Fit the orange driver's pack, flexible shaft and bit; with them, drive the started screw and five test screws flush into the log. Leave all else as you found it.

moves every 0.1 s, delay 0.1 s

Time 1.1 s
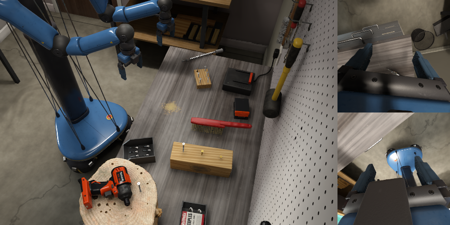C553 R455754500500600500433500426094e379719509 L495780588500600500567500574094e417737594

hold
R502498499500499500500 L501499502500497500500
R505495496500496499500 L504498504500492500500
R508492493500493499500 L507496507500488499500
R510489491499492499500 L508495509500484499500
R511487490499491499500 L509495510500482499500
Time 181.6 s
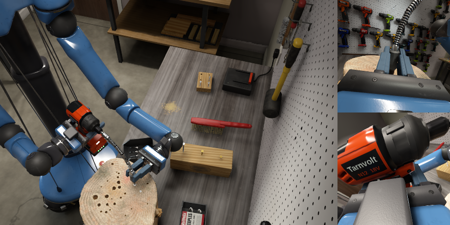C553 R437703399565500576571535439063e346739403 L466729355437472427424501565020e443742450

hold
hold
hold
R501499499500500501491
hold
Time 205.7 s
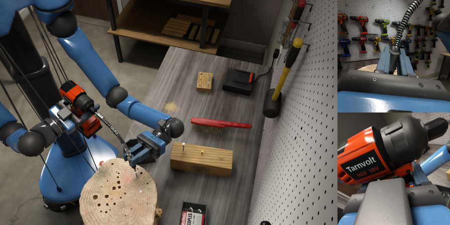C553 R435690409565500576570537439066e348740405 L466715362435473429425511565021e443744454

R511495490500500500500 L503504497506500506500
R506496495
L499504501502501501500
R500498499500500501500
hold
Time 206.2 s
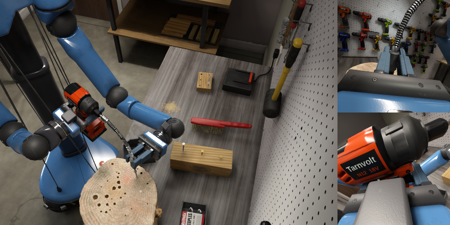C553 R438689406565500576571536439066e351735403 L467715361437473427424500565020e443744453

R501501499 L500504500
R502501499 L501506500
R503501498501500501500 L501507499
L500508500
R502501499501500501490 L500509500
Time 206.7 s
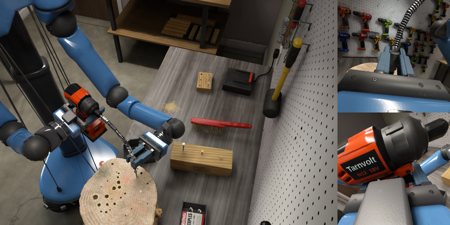C553 R439689405565499576571535439066e351735403 L468715361437472427424500565020e444744453

R501502499501500501490
R501502498501500502490
L500510500
R502501498 L500510500
R502502498 L500510500
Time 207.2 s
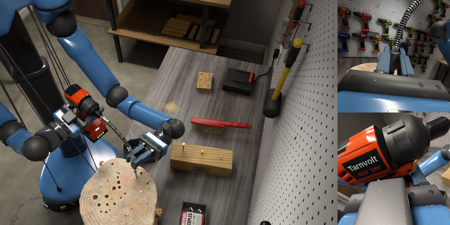C553 R439690405565499576571535439062e350736403 L468715361437472427424501565021e444743453

R502502498501500502507
R502502498 L500511500
R502502498501500502510
R503502498501500502504
R502502498 L500510499
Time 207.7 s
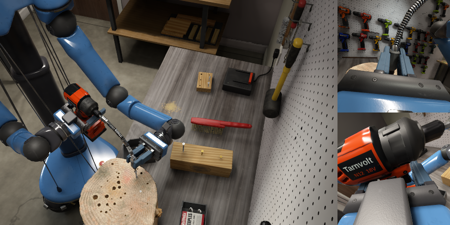C553 R439691406565499576571535439073e350736403 L468715361437472427424501565020e444744453

R502501498
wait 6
L500510500
hold
R502500498501500502491
hold
hold
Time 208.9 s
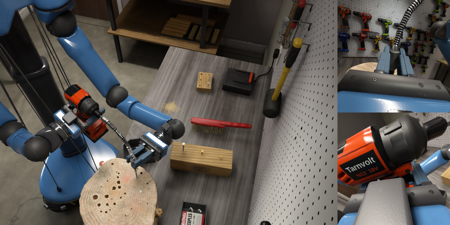C553 R439691406565499576571535439067e350736403 L468716361437472427424501565020e444744453

hold
hold
hold
hold
hold
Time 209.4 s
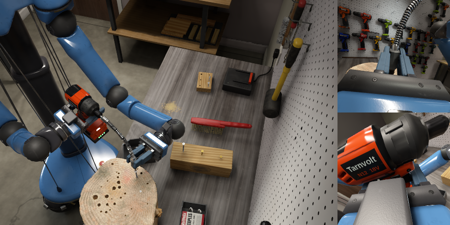C553 R439691406565499576571535439063e350736403 L468716361437472427424501565021e444744453

L500510500
R502500498
L500509500
L500509500
R501500499500500501510
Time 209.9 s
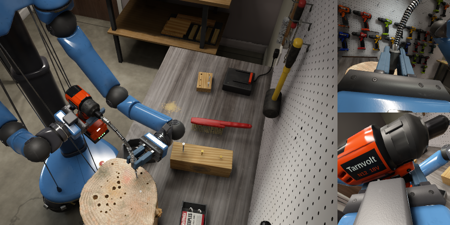C553 R439691405565499576571536439063e350736403 L468717361437472427424500565020e443744453

R501500499500500501504
L500507500
hold
L500506501
hold
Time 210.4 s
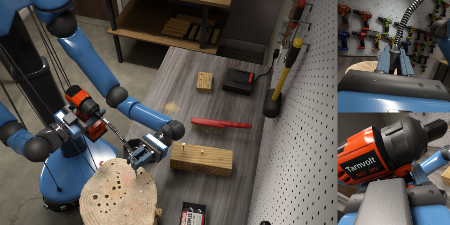C553 R439691405565499576571536439067e350736403 L468717361437473427424500565020e443744453

hold
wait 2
R501500499501500501490
R501501499
L500507501
R502502499 L500508501
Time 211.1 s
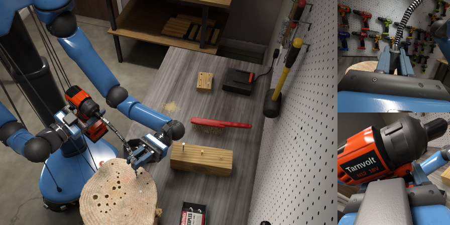C553 R439692405565499576571535439067e350737403 L468717361437472427424500565020e443744453

R502502499 L500509501
R501502499 L500510500
R501502499 L500510500
R501502499500500502494 L500510501
R502502499 L500510501
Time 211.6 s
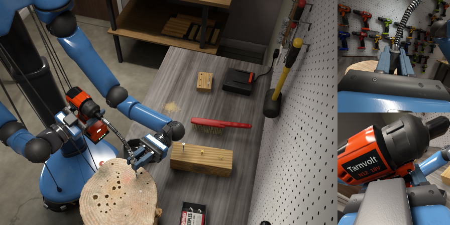C553 R439693405565499576571535439062e350737404 L468719361437472427424500565020e443744453

R502502499 L500510500
R501502499 L500509501
R501502499 L500509501
R501502499 L500509501
R501502499 L500509501
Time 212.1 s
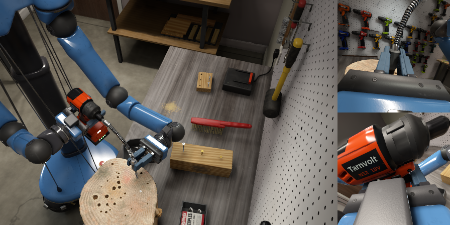C553 R439694405565500576571535439062e349738404 L468720361437472427424500565020e443744454

R501502499 L500509501
R501502499 L500509501
R501502500
R501502500 L501508501
L501508501
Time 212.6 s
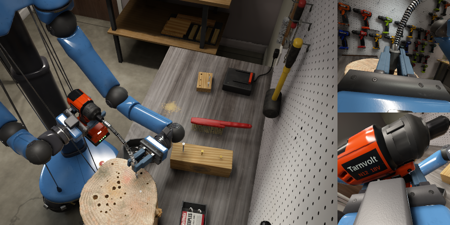C553 R439696405566500576571536439062e349738404 L468722361437472427424500565020e443744454

R501501499 L500508501
R501502499 L500508501
R501502500 L501508501
R501502500 L501508501
L500508501
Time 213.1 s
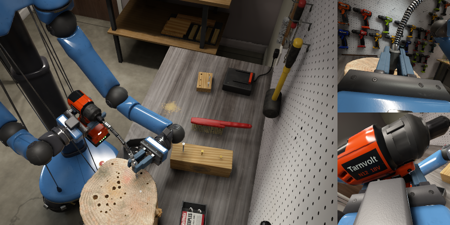C553 R439697405566500576571536439062e348739405 L468723361437472427424500565020e443744454

R501501499 L500508501
R501501499 L501508501
R501502500 L501508501
R501502500 L500508501
L500508501
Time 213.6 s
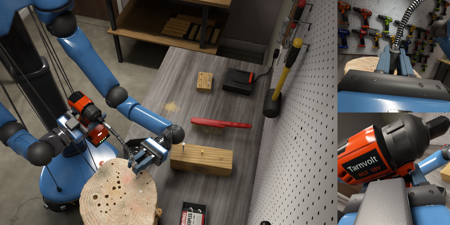C553 R439698405566500576571536439062e348739405 L468724361437472427424500565020e443744454

R501501499 L501508501
R501502499 L501508501
R501502499 L501508501
R501501500 L501509502
R501501500
